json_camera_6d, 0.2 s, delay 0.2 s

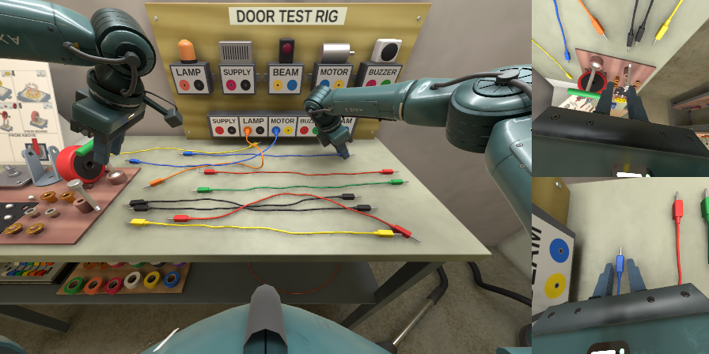R 252 -81 593, 56 54 63, 24 63 -74, 24. L -309 -47 353, -57 63 52, 0 64 -77, 24. Base. Head 0 40. Camera 335, 0 -77 -64
{"right": {"position": [0.252, -0.081, 0.593], "rotation": [0.794, -0.566, -0.223, 0.237, 0.625, -0.744], "gripper": 0.024}, "left": {"position": [-0.309, -0.047, 0.353], "rotation": [0.822, 0.439, 0.362, 0.000, 0.637, -0.771], "gripper": 0.024}, "base": [0.000, 0.000, 0.000], "head": [-0.001, 0.698]}

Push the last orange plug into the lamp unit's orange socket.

{"right": {"position": [0.252, -0.081, 0.593], "rotation": [0.794, -0.565, -0.223, 0.237, 0.626, -0.743], "gripper": 0.000}, "left": {"position": [-0.309, -0.047, 0.353], "rotation": [0.822, 0.439, 0.362, 0.000, 0.637, -0.771], "gripper": 0.024}, "base": [0.000, 0.000, 0.000], "head": [-0.003, 0.697]}
